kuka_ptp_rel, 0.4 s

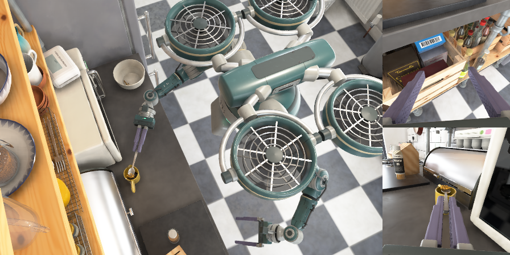R joints 24 28 -28 74 -61 38 -88, 478 -72 1002, 58 80 -11, 81 -59 -1, 9. L joints -36 27 41 87 98 -68 99, 218 369 865, 66 -44 -61, -47 -88 13, 80. Torso joints 632. Camera 469 435 2260, -17 -37 -91, -92 40 1

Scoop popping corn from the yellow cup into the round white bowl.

R: PTP_REL {A1 -0.64, A2 -8.53, A3 9.61, A4 -15.74, A5 9.69, A6 14.32, A7 -20.34}
R: GRIP(0.0)
